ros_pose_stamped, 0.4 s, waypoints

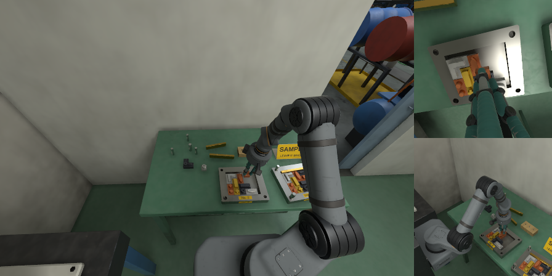R 496 -71 941, 9 10 -99, 49 -87 -4, 22. Base. Camera 20 165 1697, 70 -3 -72, -4 -100 0
pose: {position: {x: 0.4961, y: -0.0706, z: 0.9408}, orientation: {x: -0.965, y: -0.253, z: -0.057, w: 0.036}}
gripper: {position: 0.0219}
base: {forward: 0.0000, left: 0.0000, turn_left: 0.000}

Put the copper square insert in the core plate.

pose: {position: {x: 0.4919, y: -0.0813, z: 0.9056}, orientation: {x: -0.964, y: -0.257, z: -0.051, w: 0.034}}
gripper: {position: 0.0097}
base: {forward: 0.0001, left: -0.0001, turn_left: 0.000}
